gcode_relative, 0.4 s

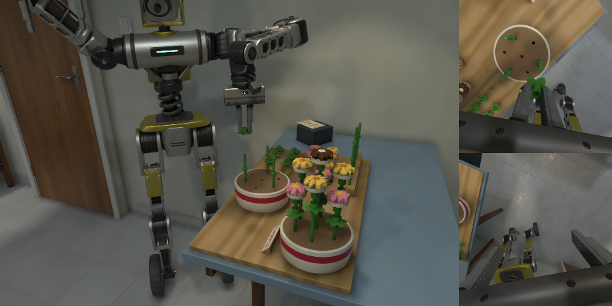R 401 -269 552, 0 0 -100, 0 -100 0, 110. L 468 192 257, -1 1 -100, -10 -99 -1, 16. Base. Camera 1354 -16 572, -90 16 -40, 19 98 -4

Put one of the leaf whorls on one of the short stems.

T2 G91 G1 X5.2 Y-5.2 Z-0.7 A0.0 B0.0 C0.0 S10.6
